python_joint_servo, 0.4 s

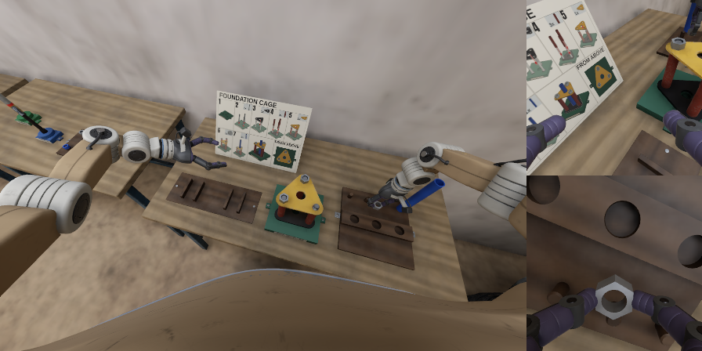R joints 46 44 -72 44 -58 -10 -8, 364 -484 65, 0 0 -100, 0 100 0, 23, tips 0 -20 144, 0 20 144. L joints 49 15 -20 33 -72 -3 87, 522 107 253, 25 -83 -50, -96 -28 0, 83, tips 0 50 146, 0 -50 146. Torso joints 730. Base. Head -5 57. Camera 86 -8 774, 54 -5 -84, -9 -100 0
right.servo_j([0.808, 0.764, -1.256, 0.764, -1.007, -0.183, -0.136])
right.gripper.move(0.023)
right.move_thumb(0.000, -0.020, 0.144)
right.move_index(0.000, 0.020, 0.144)
left.servo_j([0.856, 0.260, -0.357, 0.577, -1.259, -0.049, 1.522])
left.gripper.move(0.083)
left.move_thumb(0.000, 0.050, 0.146)
left.move_index(0.000, -0.050, 0.146)
torso.move(0.730)
base.move(0.000, 0.000, 0.000)
head.move(-0.088, 0.996)

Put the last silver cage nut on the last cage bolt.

right.servo_j([0.831, 0.830, -1.298, 0.999, -1.047, -0.235, -0.247])
right.gripper.move(0.009)
right.move_thumb(0.000, 0.006, 0.132)
right.move_index(0.000, -0.017, 0.125)
left.servo_j([0.855, 0.261, -0.357, 0.578, -1.260, -0.049, 1.523])
head.move(-0.089, 0.994)
